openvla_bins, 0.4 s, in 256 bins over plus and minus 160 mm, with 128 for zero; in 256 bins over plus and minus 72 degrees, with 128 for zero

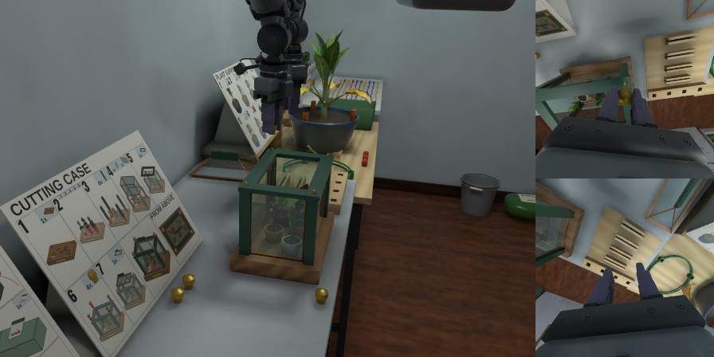R 60 -201 1336, -2 93 38, -44 -35 83, 40. L 11 -127 1151, -2 93 38, 55 -30 78, 25. Base. Camera 571, 3 -92 -38

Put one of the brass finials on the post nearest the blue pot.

128 128 128 128 128 128 109 128 130 129 128 128 128 0 128 128 128
